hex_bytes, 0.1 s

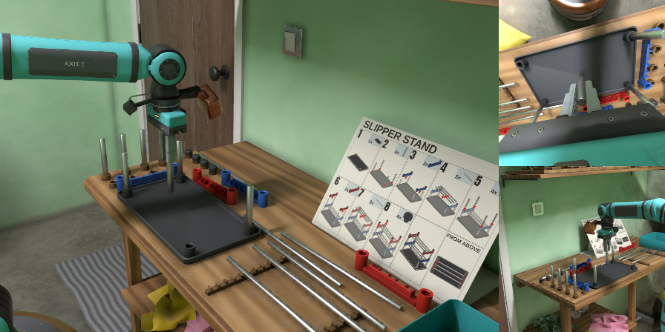R -186 488 1124, 0 100 1, -58 -1 81, 15. Base. Camera 671, 1 41 91, 100 -2 0

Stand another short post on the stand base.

8516D8800800800800FFF800800800
